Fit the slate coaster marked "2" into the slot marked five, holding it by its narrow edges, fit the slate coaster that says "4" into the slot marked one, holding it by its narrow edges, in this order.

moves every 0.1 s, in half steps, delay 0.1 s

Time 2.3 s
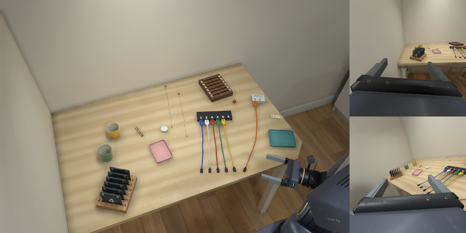C550 R582766413407507536537523590110e649685387 L452767287458507590590516541110e497692262

hold
R500494500e500494500 L500494500
R500480500e500480500 L500480500e500480500
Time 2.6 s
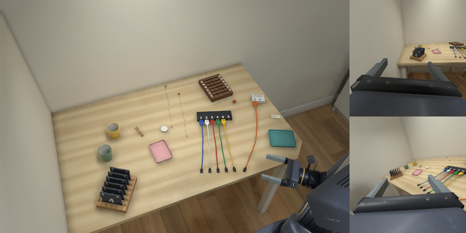C550 R582766413407507536537523590110e649685387 L452767287458507590590516541110e497692262

R502464501e500464500 L502464501e500464500
R503456500e502458501 L503456500e500456500
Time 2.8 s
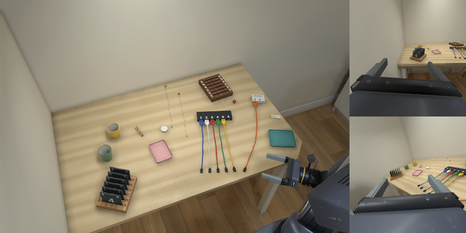C550 R582764413407507536537523590110e649684387 L452764287458507590590516541110e497691263

R503460500e502460504 L503458500e498460499
R500472500e502474504 L501472498e498472499
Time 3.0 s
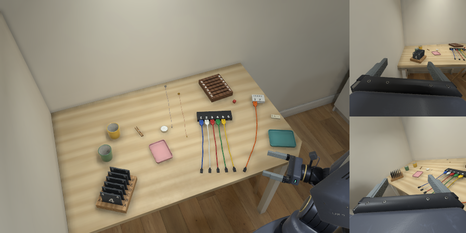C550 R582759413407507536537523590110e649679387 L452759287458507590590516541110e497686263

L500488500
hold
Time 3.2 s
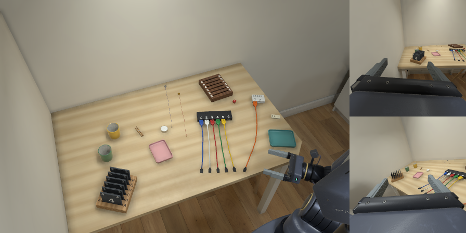C550 R582757413407507536537523590110e649676387 L452757287458507590590516541110e497683262

hold
hold
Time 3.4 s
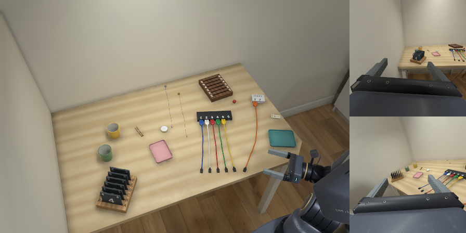C550 R582757413407507536537523590110e649676387 L452757287458507590590516541110e497683262

hold
B502499502
B508496509
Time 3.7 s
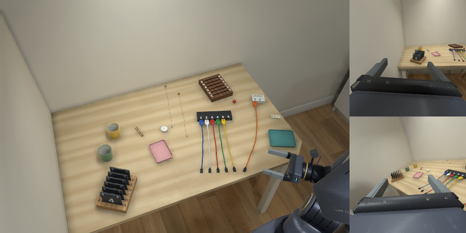C550 R582757413407507536537523590110e649676387 L452757287458507590590516541110e497683263

R502500501 B518490521
B529484534
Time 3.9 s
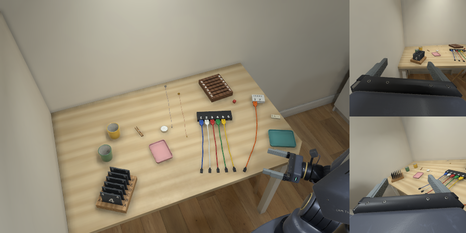C550 R581756414407507535536523590110e648676389 L452757287457507590590516541110e497683263

B539479545
B548475555
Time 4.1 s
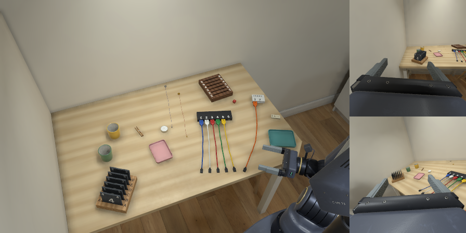C550 R574756422405507530530523592110e641676405 L453757287452507587587516547110e500683267

B554473561
B559470567
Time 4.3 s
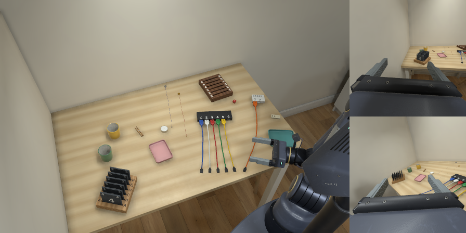C550 R564757432403507522523523595110e631676421 L454757288445507583583516554110e503683272

B561469570
B562469571
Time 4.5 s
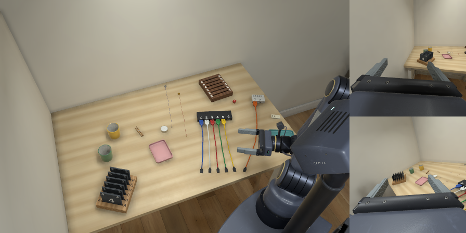C550 R554757440401507515516523596110e625676430 L455757289439507579579516560110e504683275

B559471567
B554473561
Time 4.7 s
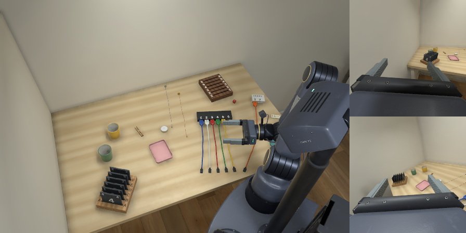C550 R535757453400507502504523597110e604676456 L457757290429507570571516569110e507683284

B546477553
B539480545
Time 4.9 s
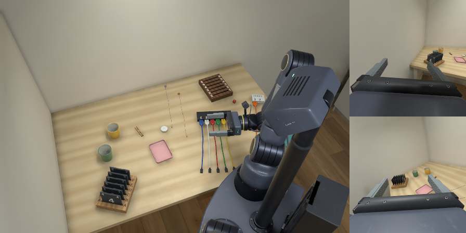C550 R525757459400507496498524597110e598676462 L457757292425507566566516573110e508683286

B528485533
B517490520
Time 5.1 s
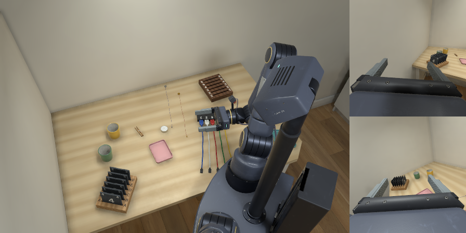C550 R512757465401507488490523597110e582676475 L458757292420507560560516578110e509683292

hold
hold
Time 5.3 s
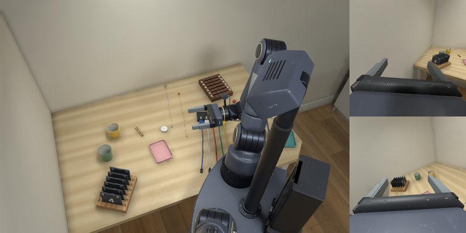C550 R508757466401507485488524596110e580676476 L458757293419507558558516580110e509683293

hold
hold
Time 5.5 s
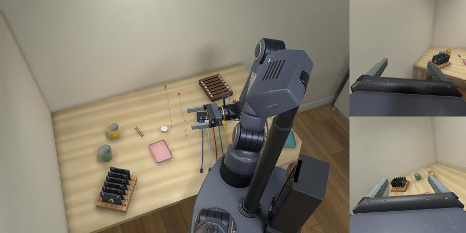C550 R509757466401507485487523596110e580676476 L458757292419507558558516580110e509683293

hold
hold
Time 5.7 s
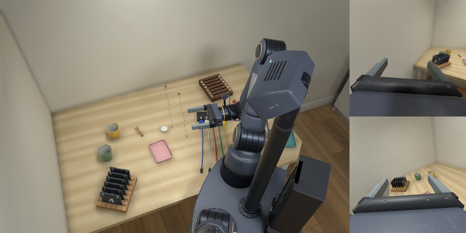C550 R509757466401507486488523596110e580676476 L458757292419507558558516580110e509683293

hold
R492500494501496498500
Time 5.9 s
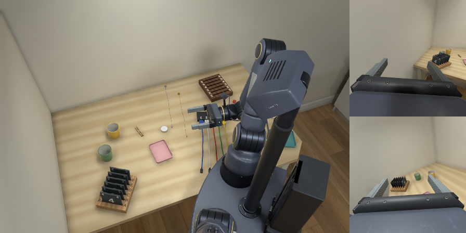C550 R509757466401507486488523596110e580676476 L458757292419507558558516580110e509683293

R478502485502492494500
R457504473503486490500
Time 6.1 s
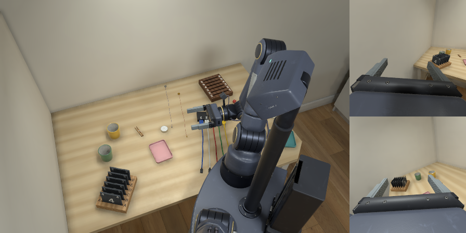C550 R507757464402509483485523596110e580675476 L458757292419507558558516580110e509683293

R439508461507478485500
R419514448511468480500
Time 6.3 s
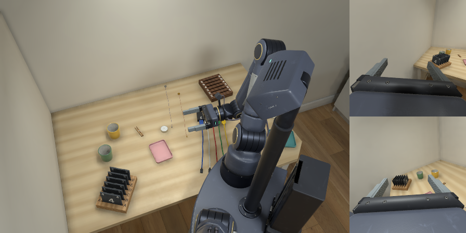C550 R503757462403512479482522596110e579675475 L458757292419507558558516580110e509683293

R407518440514462476500
R406520438516460474500
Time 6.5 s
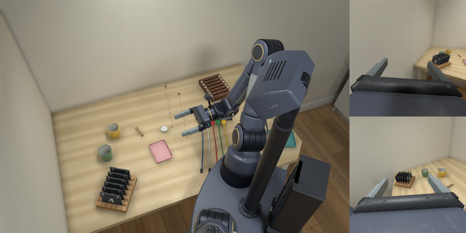C550 R491760454410523464468519593110e575674476 L458757292419507558558516580110e509683293

R411520439517460475500
R412522440522456476500
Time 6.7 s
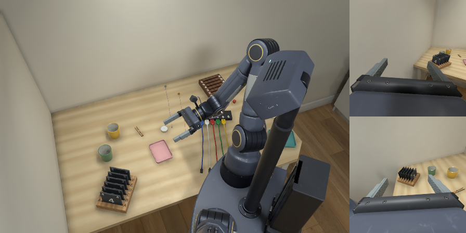C550 R484761450416531456460518590110e573675477 L458757292419507558558516580110e509683293

R416524445523458478500
R418526449525458479500
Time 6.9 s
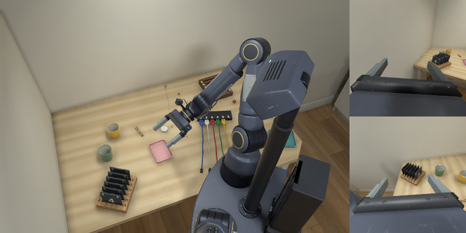C550 R473764442429543445445514582110e564678483 L458757292419507558558516580110e509683293

R418528449526458480500
R418530449527456483500
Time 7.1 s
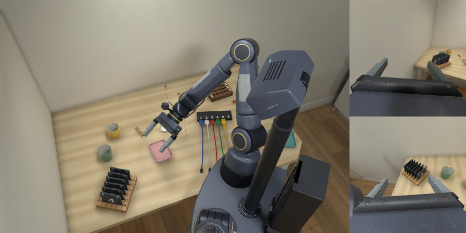C550 R466766438438550440436512576110e559680484 L458757292419507558558516580110e509683293

R419532450528458484500
R422536453528460487500
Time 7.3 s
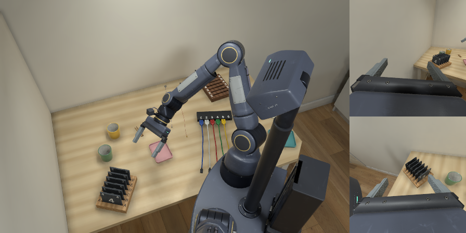C550 R456770432454562436424509564110e540683481 L458757292419507558558516580110e509683293

R421540452532458489500
R420546453532458492500
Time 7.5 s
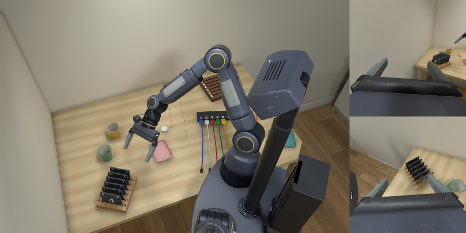C550 R449773428463568437417507556110e534684478 L458757292419507558558516580110e509682293

R418552455531458494500
R423560459529462495500
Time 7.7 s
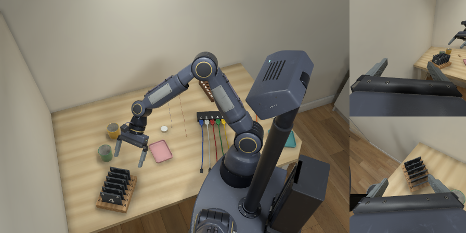C550 R441778423475576440410504543110e522687471 L458757292419507558558516580110e509682293

R434562465525466497500
R453560475518474499500
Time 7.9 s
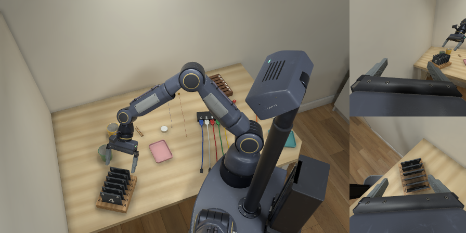C550 R433785419484582445405502531110e510693464 L458757292419507558558516580110e509682293

R470554486513482503500
R487540494506492502500
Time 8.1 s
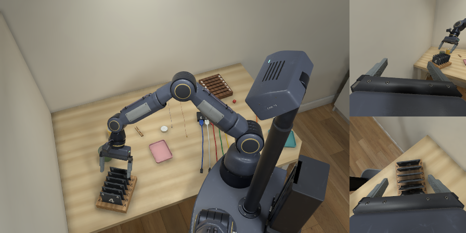C550 R428791416490585449402501522110e502700458 L458757292419507558558516580110e509682293

R495524496
R502512501
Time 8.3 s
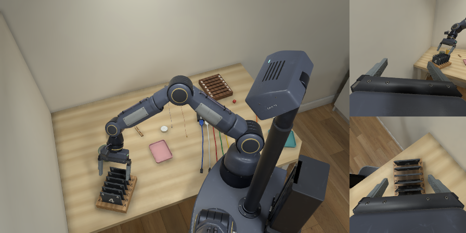C550 R427795416491586450402500519110e499703456 L458757292419507558558516580110e509682293

R502502501
hold
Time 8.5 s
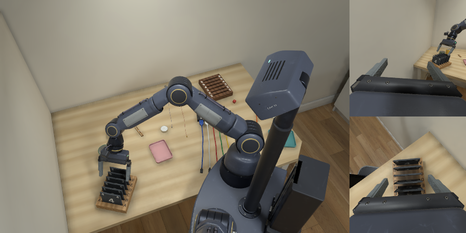C550 R427796416490586450402500520110e498704456 L458757292419507558558516580110e509682293

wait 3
R504496501
hold
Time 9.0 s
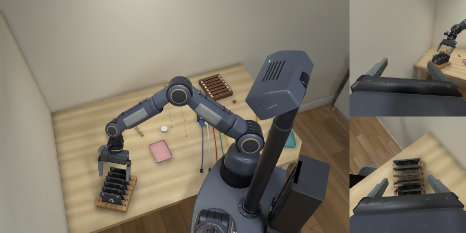C550 R427796416490586450402500520110e498704456 L458757292419507558558516580110e509682293

hold
R503498503
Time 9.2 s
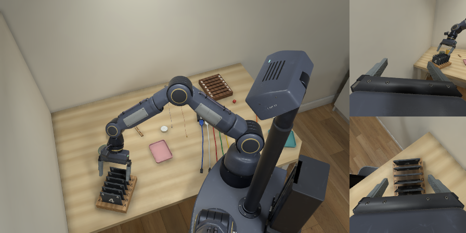C550 R427796416490586450402500520110e499704456 L458757292419507558558516580110e509682293

hold
R503500503
R503506500
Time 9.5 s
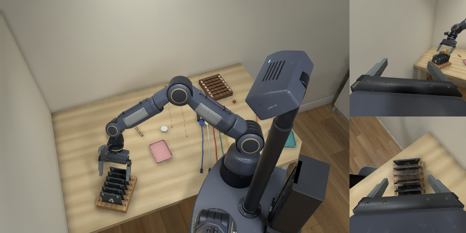C550 R427796416490586450402500520110e499704456 L458757292419507558558516580110e509682293

R503516500
R503530497499500502500
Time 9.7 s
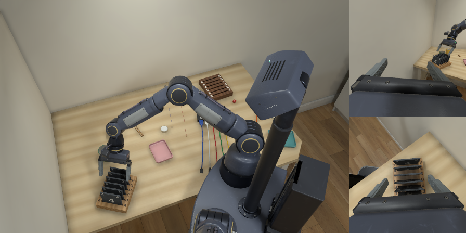C550 R427797416490586450402500520110e498704456 L458757292419507558558516580110e509682293

R503542497
R501544496
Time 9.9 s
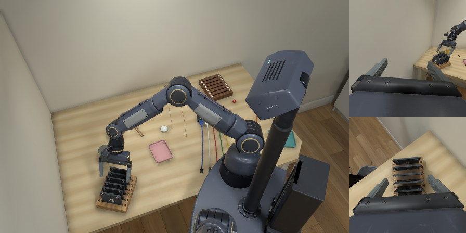C550 R427800415490586450402500520110e497707457 L458757292419507558558516580110e509682293

R500540497
R501530498
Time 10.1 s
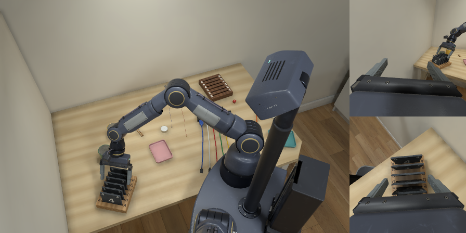C550 R427804415490586450402500520110e496708457 L458757292419507558558516580110e509682293

R503518500
R503506500
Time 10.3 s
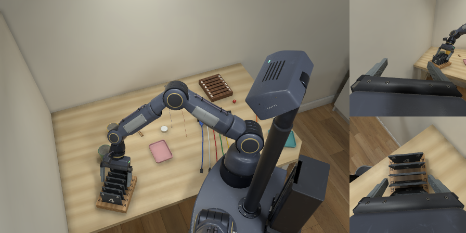C550 R427808415490586450402500520110e495710457 L458757292419507558558516580110e509682293

hold
hold
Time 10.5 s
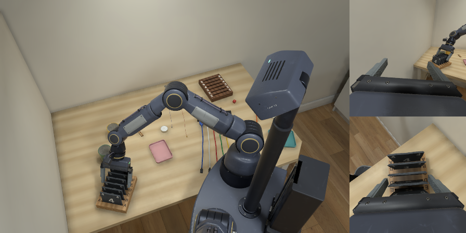C550 R427809415490586450402500520110e495711457 L458757292419507558558516580110e509682293

R502498501500500500469
hold
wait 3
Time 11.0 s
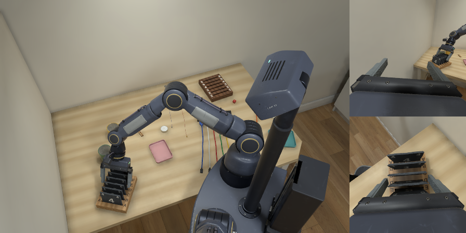C550 R427809415490586450402500520110e495711457 L458757292419507558558516580110e509682293

hold
hold
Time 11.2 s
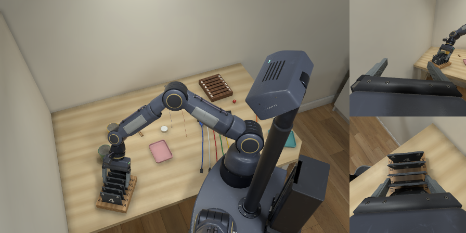C550 R427809415490586450402500520094e495711457 L458757292419507558558516580110e509682293

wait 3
R503488503
R503474503
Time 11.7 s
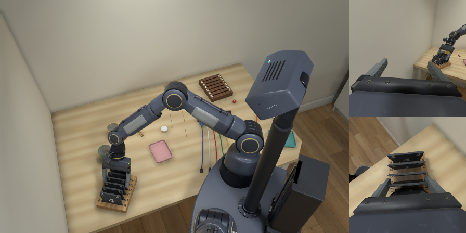C550 R427809415490586450402500520094e495711457 L458757292419507558558516580110e509682293

R502456504
R505442504
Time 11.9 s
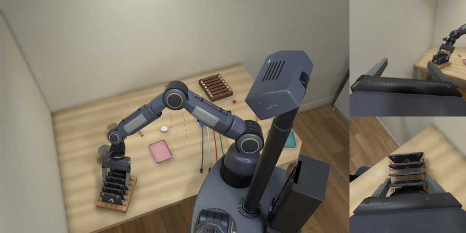C550 R427806415490586450402500520094e496708457 L458757292419507558558516580110e509682293

R505424507
R505412507
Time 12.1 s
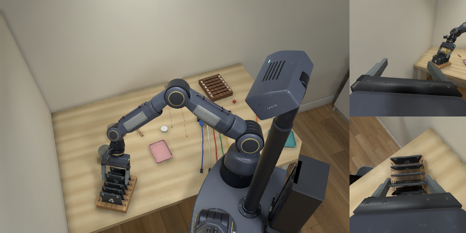C550 R427800415490586450402500520094e498704456 L458757292419507558558516580110e509682293

R502416507
R503432505
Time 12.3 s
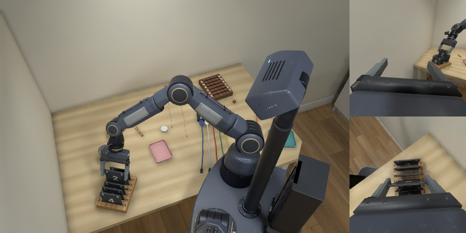C550 R427792416490586450402500520094e500702456 L458757292419507558558516580110e509682293

R502454504
R503470503
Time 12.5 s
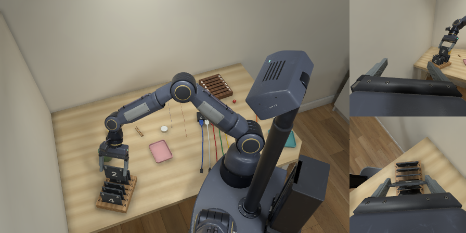C550 R427785416490586450402500520094e502698456 L458757292419507558558516580110e509683293

hold
R502492501
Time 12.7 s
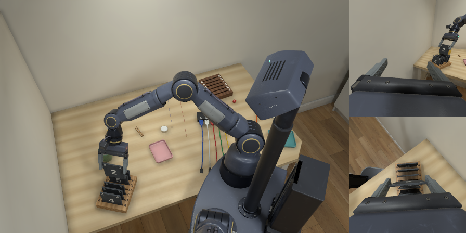C550 R427782416490586450402500520094e503697456 L458757292419507558558516580110e509683293

hold
hold
R510494510
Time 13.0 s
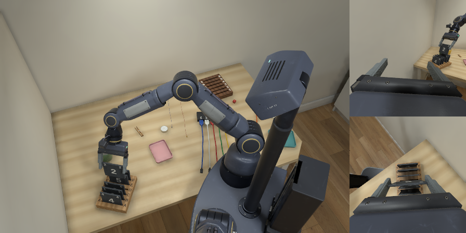C550 R427782416490586450402500520094e503697456 L458757292419507558558516580110e509682293

R518486522
R532478544499506502500
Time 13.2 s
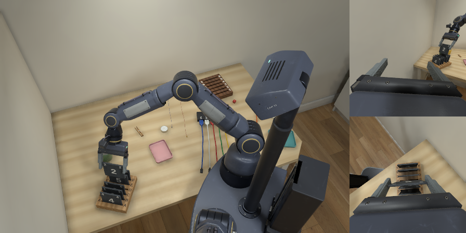C550 R428782417490586450402500520094e504697456 L458757292419507558558516580110e509682293

R545472565500514500500
R559468589501526498500
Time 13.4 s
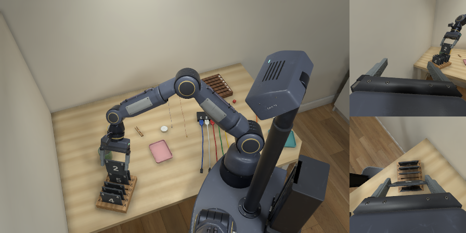C550 R431779422488586450403499523094e510692460 L458757292419507558558516580110e509682293

R570468605501538498500
R578472614501546498500
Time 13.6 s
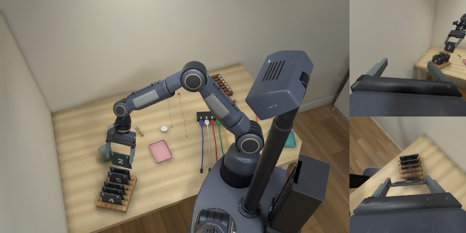C550 R436777429485586451404500529094e514689462 L458757292419507558558516580110e509682293

R578478614501546498500
R578482620501550498500
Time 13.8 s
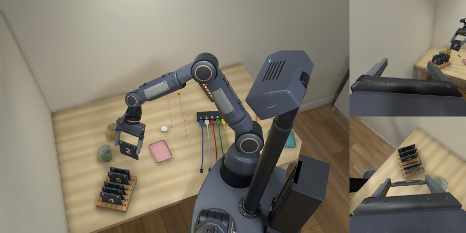C550 R443774441477586454410500544094e524683466 L458757292419507558558516580110e509683293

R578486620501552498500
R578488620501552498500
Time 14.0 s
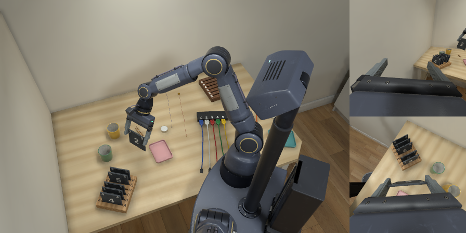C550 R451772453470586459420500560094e534678468 L458757292419507558558516580110e509683293

R578492620501554498500
R578494620503554497500
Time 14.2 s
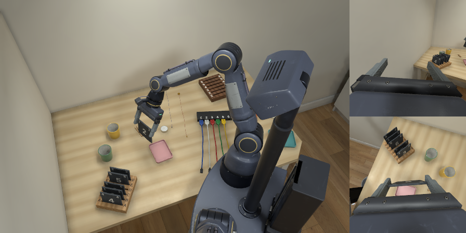C550 R461771468462587468436500577094e547674470 L458757292419507558558516580110e509683293

R577496618503554497500
R578498617501556498500
